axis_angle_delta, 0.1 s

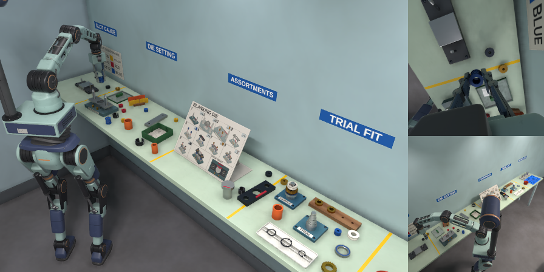R 697 -7 104, 1 1 -100, 73 -68 0, 32. Base. Camera -1500 -968 1089, 84 10 -53, 11 -99 0

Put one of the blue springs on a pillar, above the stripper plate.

position: -2.1 -0.2 4.6; rotation: -0.01 0.10 -0.99 2.5; gripper: 0.0
base: 0.0 0.0 0.0
